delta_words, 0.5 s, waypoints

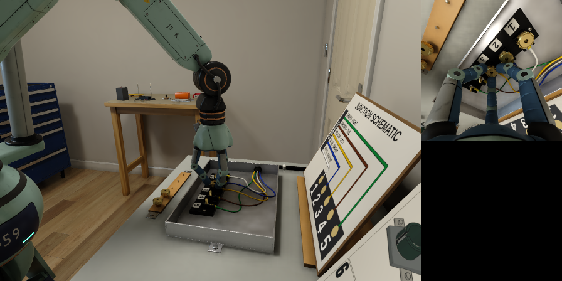R 2 304 608, 1 100 0, 100 -1 -6, 19, tips 0 -18 147, 15 9 148, -15 9 148. Base. Camera 343, -1 31 95, 100 3 0

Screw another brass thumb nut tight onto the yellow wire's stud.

R left 2 down 1 near 2 cw 42 close 18t500515493i479489487m519489488 B500500500
